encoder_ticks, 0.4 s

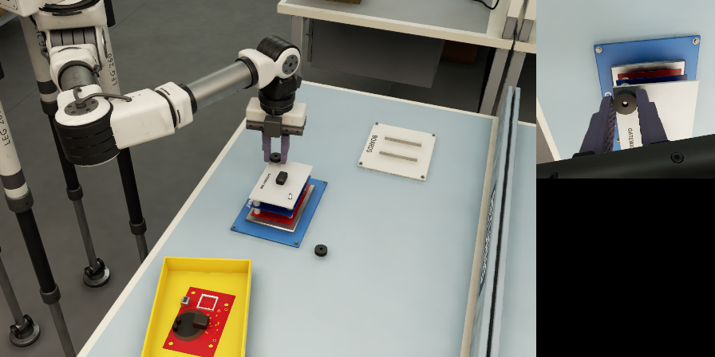R joints 42 94 -85 118 -84 93 -38, 649 124 84, 0 0 -100, 91 41 0, 23. Torso joints 636. Base. Camera 1214 -689 837, -45 63 -63, 81 59 1
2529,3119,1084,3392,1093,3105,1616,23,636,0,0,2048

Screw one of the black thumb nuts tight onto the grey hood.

2527,3149,1067,3391,1111,3071,2187,0,637,0,0,2048
